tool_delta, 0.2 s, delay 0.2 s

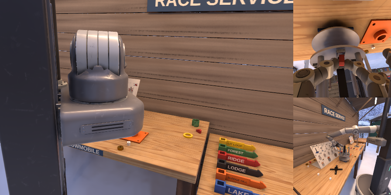R -195 358 1087, -8 76 -64, 92 -18 -33, 7, tips 0 -17 175, 30 95 176, 0 13 178, -30 95 176. Base. Camera 496, 1 27 96, 100 -5 0

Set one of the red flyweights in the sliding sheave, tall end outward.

R504497505500500500493t500508497i500500500m500486494r500500500 B500500500
